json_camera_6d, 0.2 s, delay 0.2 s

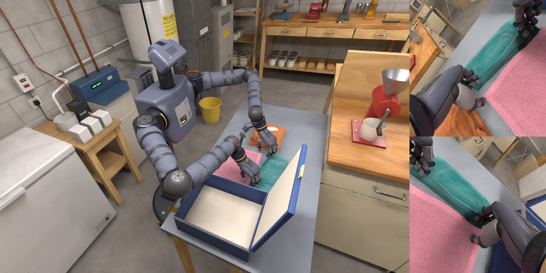R 211 197 1015, -3 73 69, 89 33 -31, 35, tips 15 22 124, 21 72 125, 4 72 125, -13 73 122, -27 74 110. L 319 83 1138, 0 70 71, -71 -50 50, 35, tips 14 -22 125, 21 -72 125, 4 -72 126, -13 -72 122, -28 -74 110. Base. Camera 854, -9 -76 -64
{"right": {"position": [0.211, 0.197, 1.015], "rotation": [0.453, -0.603, 0.657, 0.891, 0.327, -0.315], "gripper": 0.035, "thumb": [0.015, 0.022, 0.124], "index": [0.021, 0.072, 0.125], "middle": [0.004, 0.072, 0.125], "ring": [-0.013, 0.073, 0.122], "little": [-0.027, 0.074, 0.110]}, "left": {"position": [0.319, 0.083, 1.138], "rotation": [-0.706, 0.504, -0.498, -0.709, -0.499, 0.499], "gripper": 0.035, "thumb": [0.014, -0.022, 0.125], "index": [0.021, -0.072, 0.125], "middle": [0.004, -0.072, 0.126], "ring": [-0.013, -0.072, 0.122], "little": [-0.028, -0.074, 0.110]}, "base": [0.000, 0.000, 0.000]}

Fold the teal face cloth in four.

{"right": {"position": [0.201, 0.173, 1.000], "rotation": [0.454, -0.603, 0.657, 0.891, 0.309, -0.332], "gripper": 0.035, "thumb": [0.015, 0.022, 0.124], "index": [0.021, 0.072, 0.125], "middle": [0.004, 0.072, 0.125], "ring": [-0.013, 0.073, 0.122], "little": [-0.027, 0.073, 0.110]}, "left": {"position": [0.309, 0.058, 1.123], "rotation": [-0.707, 0.499, -0.501, -0.707, -0.480, 0.519], "gripper": 0.035, "thumb": [0.015, -0.022, 0.125], "index": [0.021, -0.071, 0.125], "middle": [0.004, -0.072, 0.125], "ring": [-0.013, -0.072, 0.122], "little": [-0.028, -0.074, 0.110]}, "base": [0.000, 0.000, 0.000]}
